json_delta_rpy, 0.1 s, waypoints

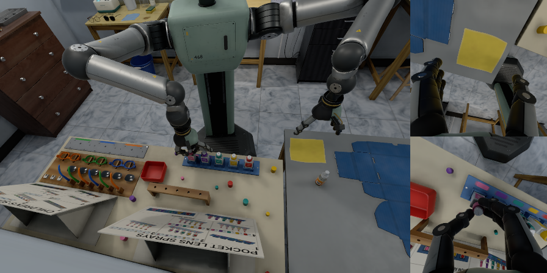R 461 -118 855, 0 0 -100, -30 95 0, 15, tips 0 -17 145, 23 8 146, 0 16 147, -23 85 142. L 419 393 890, -1 0 -100, 4 -100 0, 126, tips 0 76 145, 23 -74 147, 0 -74 147, -23 -74 147. Base. Camera 916 24 1557, -60 -9 -79, 1 99 -12

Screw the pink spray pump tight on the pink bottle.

{"right": {"position": {"x": 0.6, "y": -2.7, "z": 0.3}, "rotation": {"roll": 0.0, "pitch": 0.1, "yaw": -16.2}, "grip": 0.00, "thumb": {"thumb_x": 0.0, "thumb_y": 7.8, "thumb_z": -3.0}, "index": {"index_x": 0.0, "index_y": -2.9, "index_z": -0.8}, "middle": {"middle_x": 0.0, "middle_y": -7.9, "middle_z": -2.4}, "ring": {"ring_x": 0.0, "ring_y": -2.5, "ring_z": 0.8}}, "left": {"position": {"x": -0.5, "y": 0.4, "z": -0.6}, "rotation": {"roll": -0.2, "pitch": -0.2, "yaw": 0.0}}, "base": {"forward": 0.7, "left": 0.1, "turn_left": 0.0}}
